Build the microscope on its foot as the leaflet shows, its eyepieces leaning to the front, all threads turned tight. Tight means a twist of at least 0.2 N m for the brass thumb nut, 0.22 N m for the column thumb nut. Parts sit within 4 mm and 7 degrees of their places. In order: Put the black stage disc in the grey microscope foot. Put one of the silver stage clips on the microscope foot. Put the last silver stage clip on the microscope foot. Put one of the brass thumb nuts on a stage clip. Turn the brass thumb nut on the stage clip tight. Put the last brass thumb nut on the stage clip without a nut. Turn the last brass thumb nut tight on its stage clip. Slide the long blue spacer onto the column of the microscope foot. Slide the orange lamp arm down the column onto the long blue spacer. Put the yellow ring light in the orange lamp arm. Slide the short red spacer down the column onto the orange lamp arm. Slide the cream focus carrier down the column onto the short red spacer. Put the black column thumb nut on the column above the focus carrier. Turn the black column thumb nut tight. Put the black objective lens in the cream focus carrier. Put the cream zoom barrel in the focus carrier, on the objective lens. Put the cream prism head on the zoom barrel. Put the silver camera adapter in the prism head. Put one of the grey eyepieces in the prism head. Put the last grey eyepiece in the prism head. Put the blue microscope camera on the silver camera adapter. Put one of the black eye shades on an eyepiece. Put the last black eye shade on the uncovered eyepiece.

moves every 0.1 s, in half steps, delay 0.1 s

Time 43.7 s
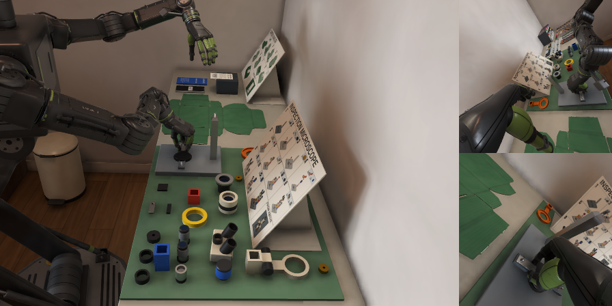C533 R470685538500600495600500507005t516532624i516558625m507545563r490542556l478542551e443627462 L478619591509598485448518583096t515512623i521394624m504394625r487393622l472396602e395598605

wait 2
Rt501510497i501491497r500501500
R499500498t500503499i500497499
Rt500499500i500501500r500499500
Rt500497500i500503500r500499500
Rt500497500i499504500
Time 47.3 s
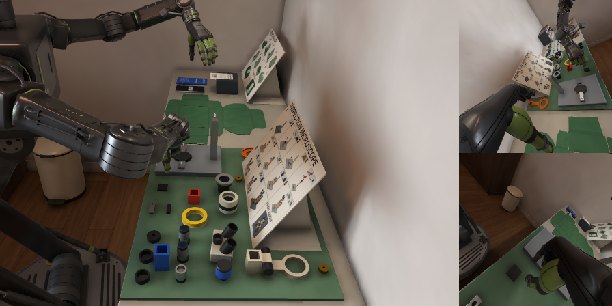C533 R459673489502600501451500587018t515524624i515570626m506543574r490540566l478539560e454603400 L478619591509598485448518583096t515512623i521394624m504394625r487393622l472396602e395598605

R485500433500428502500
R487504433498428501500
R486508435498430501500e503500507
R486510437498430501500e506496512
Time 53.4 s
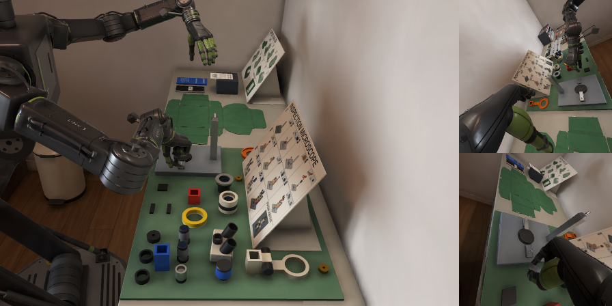C533 R466674506499600500566500575004t515533624i516559625m507545563r490543556l478542551e453618411 L478619591509598485448518583096t515512623i521394624m504394625r487393622l472396602e395598605

R511492542500568500500e500530586
R511492542500568500500e499524594
R511492542499568498500e493522599
R509500539498564500500e486522597
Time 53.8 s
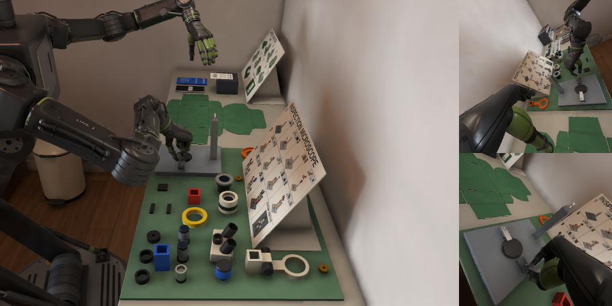C533 R469673515499600501592500539004t515533624i516559625m507545563r490543556l478542551e453624430 L478619591509598485448518583096t515512623i521394624m504394625r487393622l472396602e395598605

R508508537500558500500e482518588
R504520526500542500500
R501530513500524498500
R500522502
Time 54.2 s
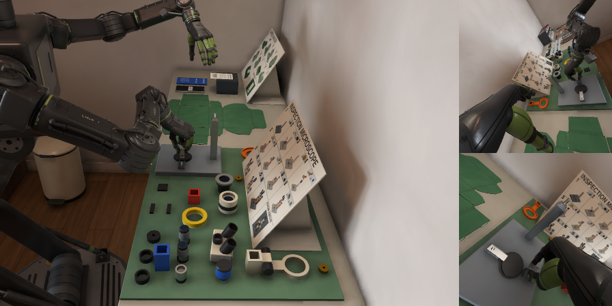C533 R471678522499600501600501502004t515533624i516559625m507545563r490543556l478542551e449628444 L478619591509598485448518583096t515512623i521394624m504394625r487393622l472396602e395598605

hold
R499498498500500500500
hold
hold
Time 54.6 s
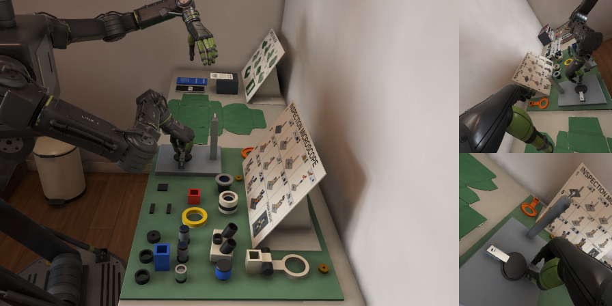C533 R471679522500600501600500501004t515533624i516559625m507545563r490543556l478542551e448629444 L478619591509598485448518583096t515512623i521394624m504394625r487393622l472396602e395598605

R499500498498498500500
R497502497497498497500
R496504499495498497500
R496504499497498497500
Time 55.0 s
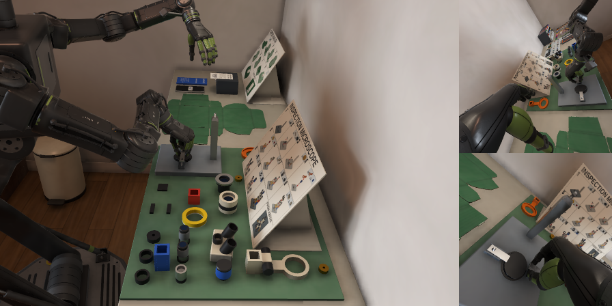C533 R470679522501600499600499502004t515533624i516559625m507545563r490543556l478542551e448629445 L478619591509598485448518583096t515512623i521394624m504394625r487393622l472396602e395598605

R496504499499498498500
R497508497499498498500
R499510498
R499508498
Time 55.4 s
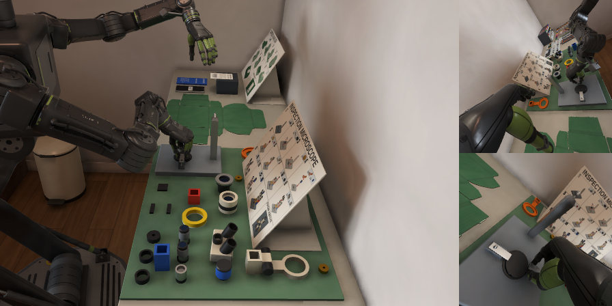C533 R470681522502600497600498503004t515533624i516559625m507545563r490543556l478542551e448629446 L478619591509598485448518583096t515512623i521394624m504394625r487393622l472396602e395598605

R498508500
R499508498
R499508498
R499508498
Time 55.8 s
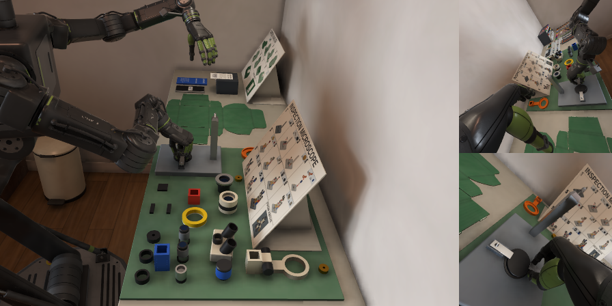C533 R470684522502600497600498503004t515533624i516559625m507545563r490543556l478542551e447630446 L478619591509598485448518583096t515512623i521394624m504394625r487393622l472396602e395598605

hold
hold
hold
Rt501508498i501492498
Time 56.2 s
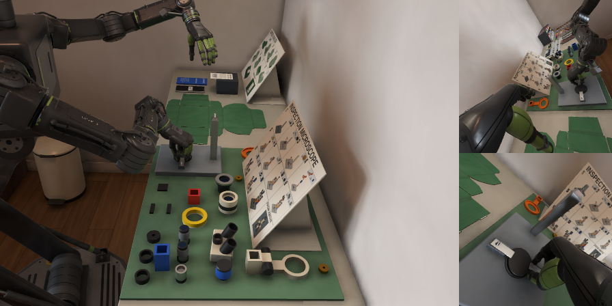C533 R470684523502600497600498503004t515533624i516559626m507545563r490543556l478542551e447631446 L478619591509598485448518583096t515512623i521394624m504394625r487393622l472396602e395598605

Rt500501500i500499500
Rt500498500i500502500
Rt500496500i500504500
Rt500496500
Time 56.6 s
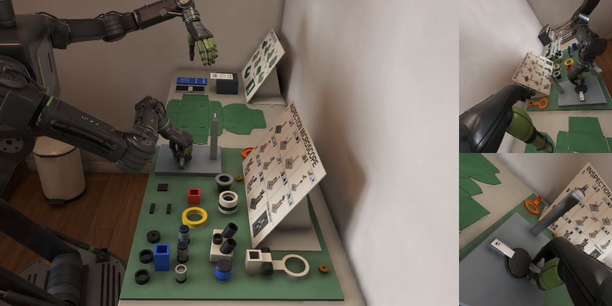C533 R470685523502600497600498503008t515530624i516562626m507545563r490543556l478542551e447631446 L478619591509598485448518583096t515512623i521394624m504394625r487393622l472396602e395598605

hold
Rt500499500i499503500m500499504r500498504l500499503
hold
Rm500499508r500498507l501498506
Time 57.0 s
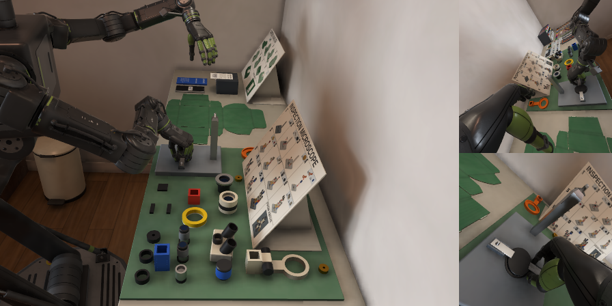C533 R470685523502600497600498503011t515528624i515566626m507544566r490541559l478541554e447631446 L478619591509598485448518583096t515512623i521394624m504394625r487393622l472396602e395598605

Rr500500504
Rr500500504l500500503
Rm499500502l500500502
Rm499500502r500500502
Rm500500502r500500502
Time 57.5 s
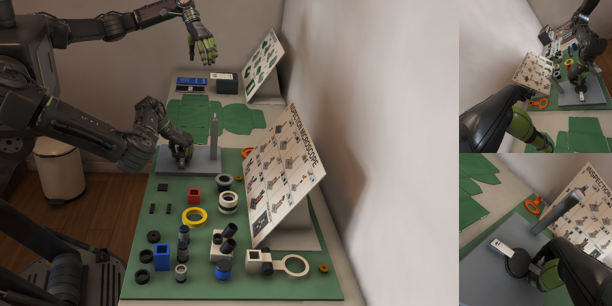C533 R470685523502600497600498503011t515528624i515566626m506543573r490541565l478539558e447631446 L478619591509598485448518583096t515512623i521394624m504394625r487393622l472396602e395598605

Rm500500502l501500501
Rt500499500r500499501
Rr500499501
R499486496m500501501
R500462492500496500500
R500446473500486500500
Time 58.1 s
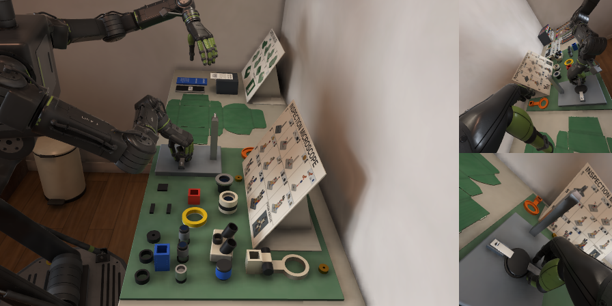C533 R470681522502600497600498504013t515527624i515566626m506544574r490540566l479540559e448630445 L478619591509598485448518583096t515512623i521394624m504394625r487393622l472396602e395598605

R502448437500470502500e532468415
R502458402501454502500e531460368
R501462381501442502500e518452334
R500464375501438502500e497446327
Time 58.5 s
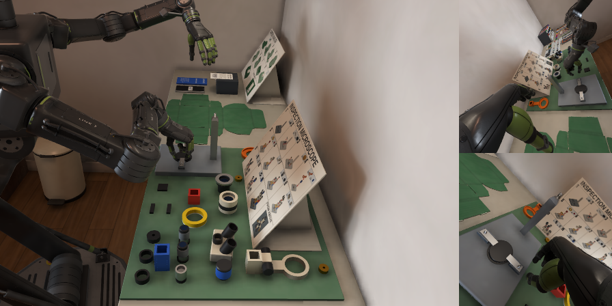C533 R470672504503600498594498535013t515527624i515566626m506544574r490540566l479540559e453622419 L478619591509598485448518583096t515512623i521394624m504394625r487393622l472396602e395598605

R499464379501438502500e478436337
R499468399501446502500e466440363
R499476424500460502500
R501484453500476502500
